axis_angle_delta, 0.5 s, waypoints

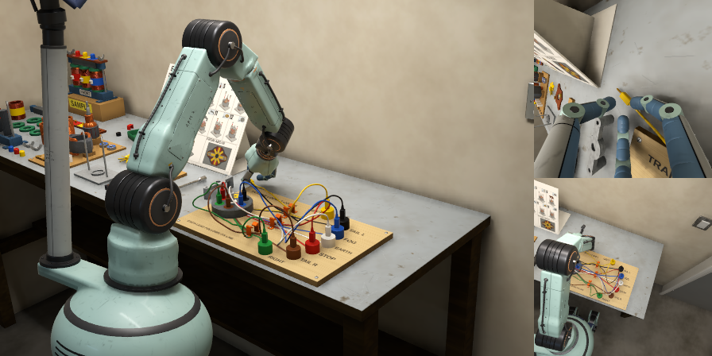R 523 133 37, 37 61 -70, -36 -60 -71, 25, tips 0 -20 146, 18 10 146, -18 11 147. Base. Camera -943 -977 782, 75 54 -38, 57 -82 -5

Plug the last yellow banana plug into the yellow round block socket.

position: 1.2 1.8 -1.4; rotation: 0.14 -0.55 -0.82 1.2; gripper: 2.5; thumb: 0.0 0.0 0.1; index: 0.1 0.0 0.0; middle: -0.1 0.1 0.0
base: 0.0 0.0 0.0
